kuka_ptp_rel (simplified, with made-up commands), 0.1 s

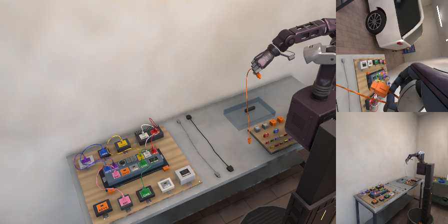R joints 138 34 -102 121 133 -35 -43, 349 74 480, 44 26 -86, -40 92 7, 0, tips 14 31 90, 16 44 91, 6 37 53, -8 36 47, -18 35 43. Torso joints 769. Base. Camera -565 943 1311, 69 -31 -65, -46 -89 -6

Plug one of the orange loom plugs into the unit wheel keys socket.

PTP_REL {A1 0.13, A2 -0.25, A3 1.75, A4 -2.27, A5 1.19, A6 -2.57, A7 -0.36}
GRIP(0.2)
